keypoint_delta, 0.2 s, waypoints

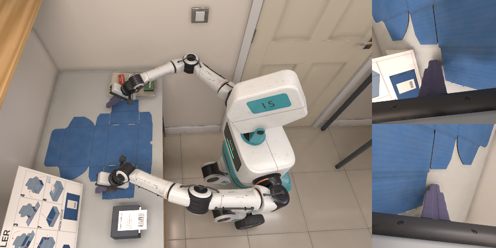R -410 1149 813, -69 72 -4, -72 -69 -4, 0. L -383 1148 342, -63 77 -4, 77 63 4, 0. Base. Camera 2005, 1 86 52, 100 -1 0

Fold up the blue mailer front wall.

R500501500504502501498496500 L501500500 B500500500
